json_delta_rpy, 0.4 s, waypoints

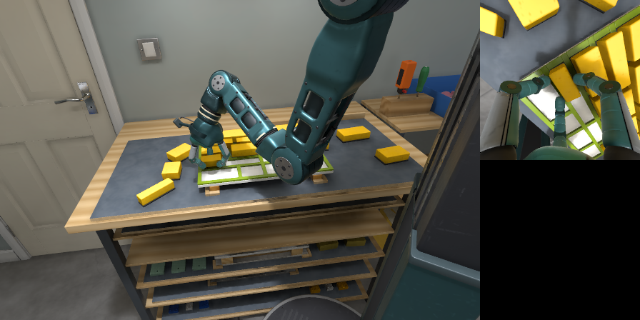R 451 -77 958, 15 -18 -97, -40 -91 11, 43, tips 0 -27 152, 29 17 153, -24 14 152. Base. Camera 12 450 1404, 44 -70 -55, -86 -50 -5

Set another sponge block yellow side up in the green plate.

{"arm": {"position": {"x": 9.1, "y": -1.7, "z": 23.2}, "rotation": {"roll": -0.4, "pitch": 0.3, "yaw": 0.0}, "grip": 0.33, "thumb": {"thumb_x": 0.0, "thumb_y": -4.4, "thumb_z": 0.0}, "index": {"index_x": 0.9, "index_y": 0.6, "index_z": -0.6}, "middle": {"middle_x": -3.6, "middle_y": 1.7, "middle_z": -0.1}}}
